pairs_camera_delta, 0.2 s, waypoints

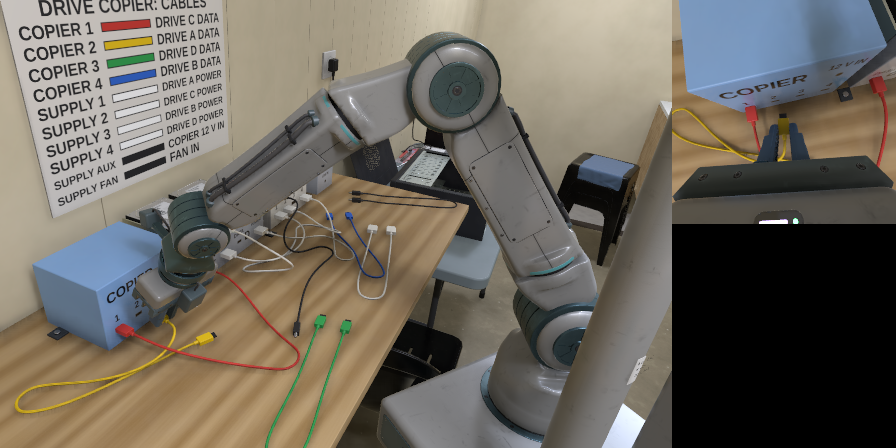R -274 143 765, -44 63 64, 56 -36 74, 15. Base. Camera 548, 6 -88 -47

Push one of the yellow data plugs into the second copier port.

position x=-4 y=+5 z=+4 rotation rx=+0.4 ry=-6.6 rz=-3.5 grip=-15 | base forward=+0 left=+0 turn_left=+0.0
